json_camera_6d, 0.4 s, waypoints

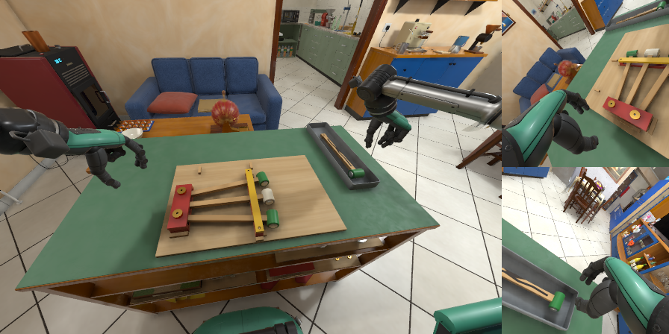R 408 -77 544, 5 73 68, 99 -11 5, 32, tips 14 23 124, 24 70 126, 7 70 125, -10 40 66, -22 39 59. L -288 13 392, -2 70 71, -37 66 -66, 52, tips 15 -13 125, 24 -80 125, 6 -80 125, -10 -40 66, -21 -39 59. Base. Head -8 37. Camera 486, 2 -71 -71
{"right": {"position": [0.408, -0.077, 0.544], "rotation": [-0.112, -0.671, 0.733, 0.992, -0.114, 0.047], "gripper": 0.032, "thumb": [0.014, 0.023, 0.124], "index": [0.024, 0.070, 0.126], "middle": [0.007, 0.070, 0.125], "ring": [-0.010, 0.040, 0.066], "little": [-0.022, 0.039, 0.059]}, "left": {"position": [-0.288, 0.013, 0.392], "rotation": [0.929, 0.276, -0.246, -0.369, 0.656, -0.658], "gripper": 0.052, "thumb": [0.015, -0.013, 0.125], "index": [0.024, -0.080, 0.125], "middle": [0.006, -0.080, 0.125], "ring": [-0.010, -0.040, 0.066], "little": [-0.021, -0.039, 0.059]}, "base": [0.000, 0.000, 0.000], "head": [-0.142, 0.645]}

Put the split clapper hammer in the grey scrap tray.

{"done": true}
